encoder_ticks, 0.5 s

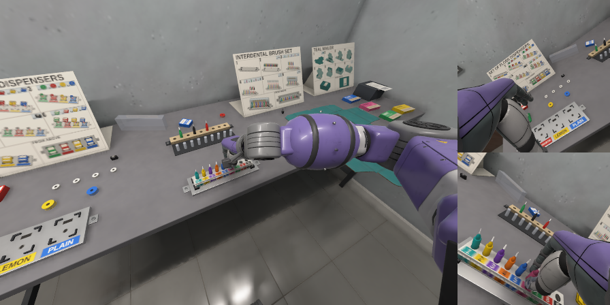R joints 90 62 -72 131 32 -75 73, 494 -184 53, 10 3 -99, 99 -1 10, 2, tips 15 36 124, 16 61 126, 7 45 63, -10 42 56. L joints 122 93 -46 125 96 -94 33, 379 358 322, 0 0 -100, -100 0 0, 96, tips 15 12 123, 21 -106 124, 4 -106 125, -13 -107 122. Torso joints 339. Base. Head -25 45. Camera 185 -35 442, 64 -31 -70, -43 -90 0
3069,2756,1234,3542,2411,1199,2876,2,15,36,124,16,61,126,7,45,63,-10,42,56,3441,3108,1523,3472,3135,973,2423,96,15,12,123,21,-106,124,4,-106,125,-13,-107,122,339,0,0,2048,1758,2555

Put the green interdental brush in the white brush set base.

3177,2716,1266,3512,2532,1133,2831,14,15,27,124,15,68,125,7,44,68,-10,40,62,3442,3106,1525,3470,3135,970,2423,96,15,12,123,21,-106,124,4,-106,125,-13,-107,122,338,0,0,2048,1759,2555
